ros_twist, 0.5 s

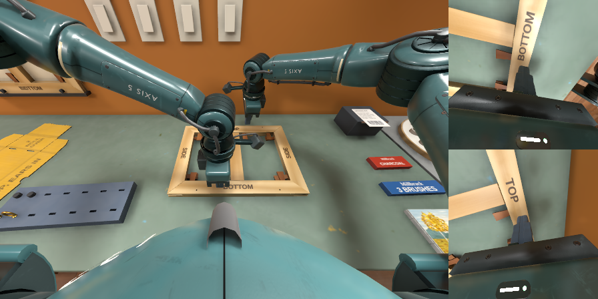R 594 -92 859, 18 0 -98, 98 0 18, 0. L 318 12 859, -1 0 -100, -100 0 1, 0. Base. Head 0 47. Camera 109 0 1215, 68 0 -73, 0 -100 0

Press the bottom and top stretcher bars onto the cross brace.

right_twist: {linear: {x: 0.076, y: 0.095, z: 0.001}, angular: {x: 0.00, y: -0.11, z: 0.00}}
right_gripper: {position: 0.000}
left_twist: {linear: {x: -0.080, y: -0.093, z: 0.000}, angular: {x: -0.02, y: 0.01, z: 0.00}}
left_gripper: {position: 0.000}
cmd_vel: {linear: {x: 0.000, y: 0.000}, angular: {z: 0.000}}
head: {pan: 0.00, tilt: 0.00}
